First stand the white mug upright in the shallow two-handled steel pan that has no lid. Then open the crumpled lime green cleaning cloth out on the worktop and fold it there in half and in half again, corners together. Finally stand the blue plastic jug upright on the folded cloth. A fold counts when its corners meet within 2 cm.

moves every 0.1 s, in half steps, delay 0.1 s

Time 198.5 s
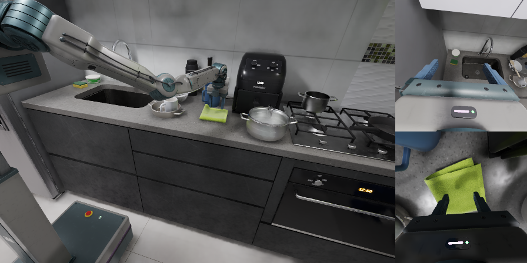C532 R535616502503600507593500463060e469565434 L264465527522558579596500473110e197447412

R494504490492452503500
R495506489493454500500
R496508490493454500500
R496522490494462499500
R497536492496472500500
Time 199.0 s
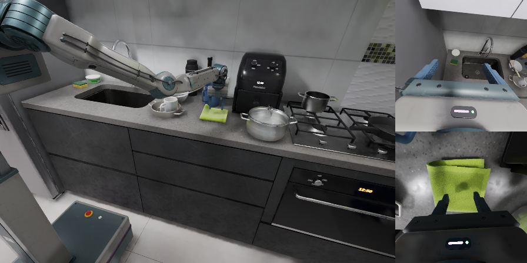C532 R534618501501600502600500494060e469564436 L264465527522558579596500473110e197447412

R496548493
R497548495
R498534497
R498518497
R496506493499508498500
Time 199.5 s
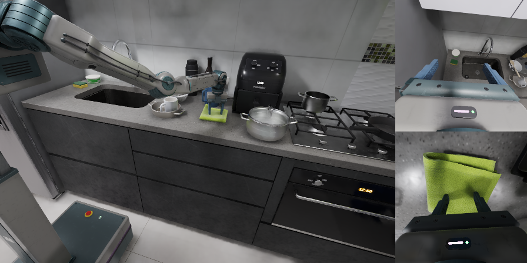C532 R534626500500600500600500507060e467564438 L264465527522558579596500473110e197447412

R493502488500518500500
R491502482500530500500
R489502479500538500500
R488502477500542500500
R487500475500542500500
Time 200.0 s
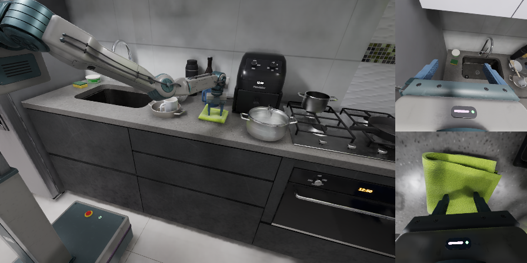C532 R533627498501600500600499494060e467566435 L264465527522558579596500473110e197447412

R487500475500542500500
R487500475500542500500
R487502475500544500500
R487502475499544503500
R487502475499544503500
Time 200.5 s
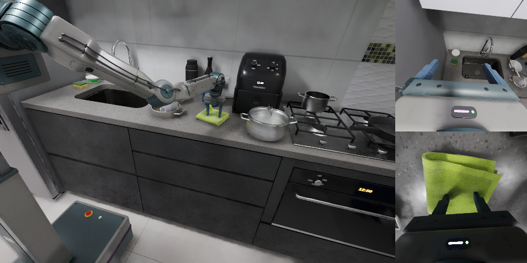C532 R531627494501600500594499467060e468571428 L264465527522558579596500473110e197447412

R487502475499542503500
R487500475500542500500
R487502475500542500500
R488500477500544500500
R488502477500544500500
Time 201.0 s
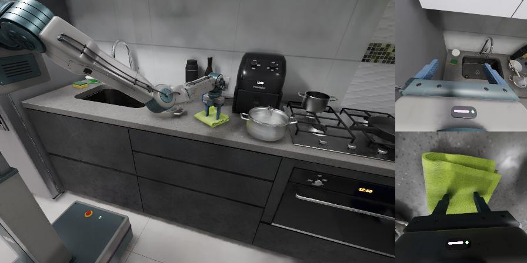C532 R528627490501600500581499442060e468573422 L264465527522558579596500473110e197447412

R490502480500546500500
R491502482500546500500
R493500485499546503500
R496502486499548503500
R497502488498548501500
